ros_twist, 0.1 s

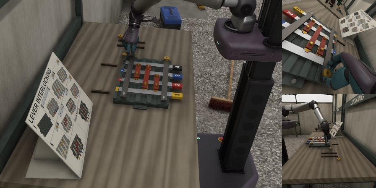R 537 -122 61, 0 0 -100, 28 96 0, 21, tips 16 28 124, 24 64 126, 6 63 125, -10 42 56, -22 42 51. Base. Camera 513 1410 951, -2 -80 -60, -100 -2 5

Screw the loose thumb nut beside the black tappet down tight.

twist: {linear: {x: 0.000, y: 0.000, z: 0.000}, angular: {x: 0.01, y: -0.01, z: -2.07}}
gripper: {position: 0.006}
thumb: {thumb_x: -0.001, thumb_y: 0.020, thumb_z: -0.006}
index: {index_x: 0.000, index_y: -0.014, index_z: -0.001}
middle: {middle_x: 0.000, middle_y: 0.000, middle_z: 0.000}
ring: {ring_x: 0.000, ring_y: 0.000, ring_z: 0.000}
little: {little_x: 0.000, little_y: 0.000, little_z: 0.000}
cmd_vel: {linear: {x: 0.000, y: 0.000}, angular: {z: 0.00}}
